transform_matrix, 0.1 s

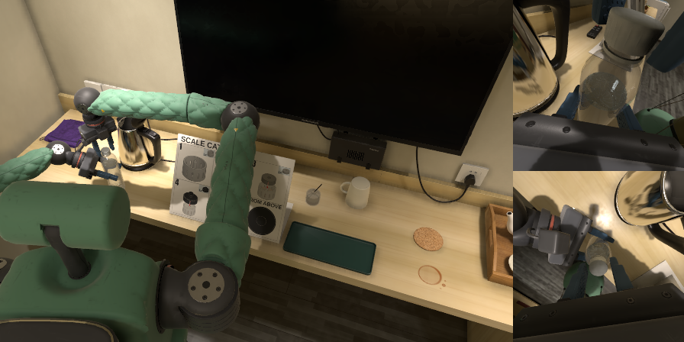R 720 205 206, 0 0 -100, 69 -72 0, 39. L 721 192 96, 3 -89 -46, -100 -4 0, 54. Base. Camera -382 -350 1205, 71 1 -70, 2 -100 0
right matrix: 0.725 0.689 0.002 0.720 0.689 -0.725 -0.004 0.205 -0.001 0.004 -1.000 0.206; gripper: 0.039
left matrix: 0.017 -0.999 0.034 0.721 -0.464 -0.038 -0.885 0.192 0.886 -0.001 -0.464 0.096; gripper: 0.054
base: 0.000 0.000 0.000

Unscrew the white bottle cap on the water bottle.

right matrix: 0.953 0.301 0.000 0.719 0.301 -0.953 -0.005 0.205 -0.002 0.005 -1.000 0.205
left matrix: 0.017 -0.999 0.034 0.721 -0.464 -0.038 -0.885 0.192 0.885 -0.001 -0.465 0.096; gripper: 0.049
